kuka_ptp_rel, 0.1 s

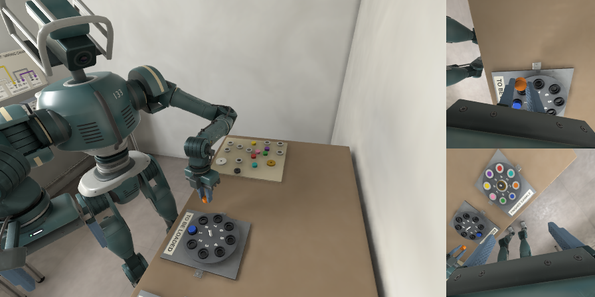R joints 105 52 -89 94 -79 102 -126, 476 -271 1165, 0 0 -100, -18 -98 0, 110. L joints 58 33 -67 109 66 -102 -15, 409 116 959, -1 0 -100, 99 12 -1, 24. Torso joints 475. Base. Camera 866 -233 1542, -58 59 -56, 75 66 -9

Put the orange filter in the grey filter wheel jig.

L: PTP_REL {A1 0.97, A2 -4.17, A3 -0.68, A4 -4.31, A5 -0.78, A6 0.15, A7 -0.05}
L: GRIP(17.0)
